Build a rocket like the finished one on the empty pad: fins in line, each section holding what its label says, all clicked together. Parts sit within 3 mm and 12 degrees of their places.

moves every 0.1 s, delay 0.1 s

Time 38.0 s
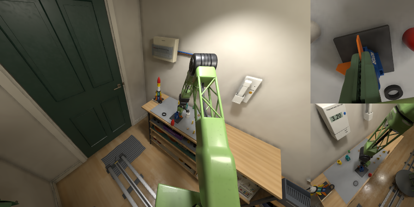C539 R567716454500600500432500426001e562553395

R500505500
R500506500
R500506500
R500506500
R500506500
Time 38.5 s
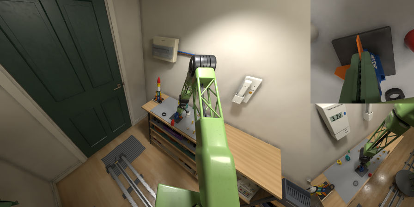C539 R567719454500600500432500426001e562555397

R500506500
R500506500
R500506500
R500505500
R500505500
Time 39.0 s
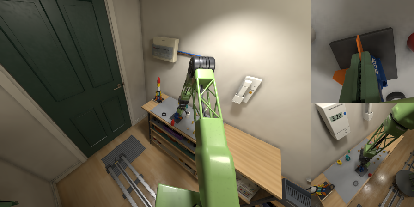C539 R567722454500600500432500426001e562558398

R500505499
R500506500
R500506500
hold
hold
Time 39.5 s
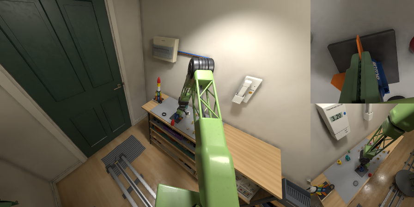C539 R567725454500600500432500426001e562560399

hold
hold
hold
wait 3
R500500500500500500510
R500500500500500500508
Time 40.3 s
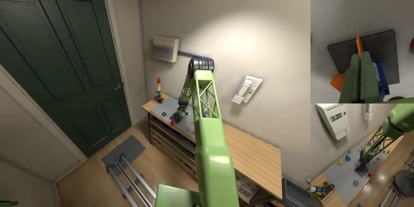C539 R567725454500600500432500426003e562560399

hold
hold
hold
hold
R500491500
R501482500
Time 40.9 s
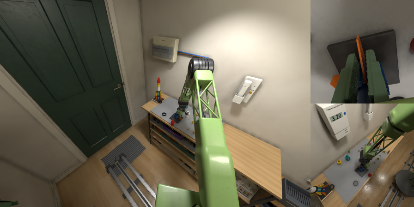C539 R567725454500600500432500426014e562560399

R504473497500498500500
R509471493500494500500
R520475485500487500500
R531481478500481500504
R537489473499477500500
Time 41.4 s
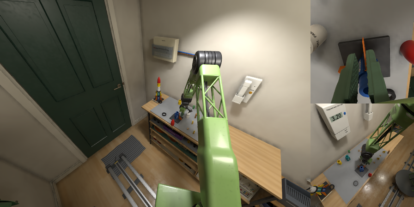C539 R574712449500600500443500418014e565549393

R539494472499476500500
R539498472500475500500
R539499472500475500500
R539499470500475500500
R539500471500475500500
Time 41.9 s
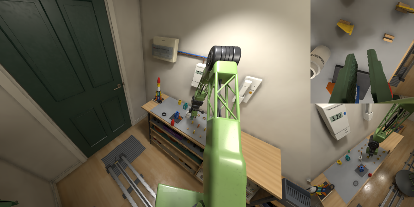C539 R592710435500600500481500402018e581542386

R540500471499475500500
R539499471499475500500
R539499472500475500500
R539499471500475500500
R540499472500475499500
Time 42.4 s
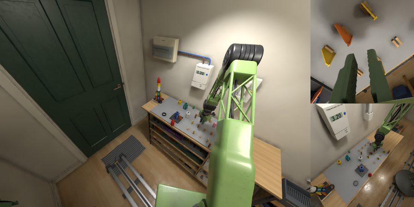C539 R616709418499600500532500405018e598539378

R539499472500476499500
R536499474499478500500
R532500476499480500500
R524500482500484500500
R516500488500490500500
